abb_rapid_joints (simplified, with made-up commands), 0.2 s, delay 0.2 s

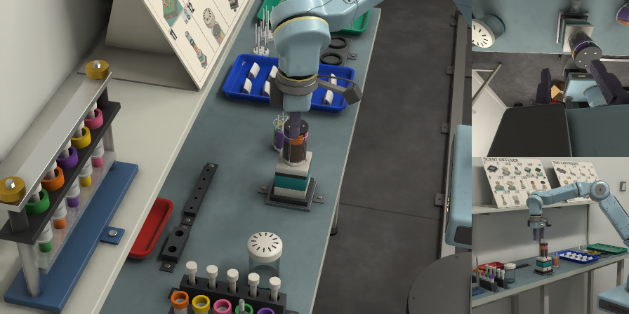R joints -25 30 24 78 -38 89 9, 479 355 204, 0 0 -100, 25 -97 0, 56. Torso joints 400. Camera 310 1399 1001, 19 -75 -63, -97 -25 0
MoveAbsJ [-25.2,29.9,24.1,78.0,-38.2,88.6,9.2], v10, fine, tool0;
g_MoveTo 55.8;
Set_torso [399.7];

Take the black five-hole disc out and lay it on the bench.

MoveAbsJ [-22.7,27.6,21.2,84.2,-33.8,82.8,20.8], v150, fine, tool0;
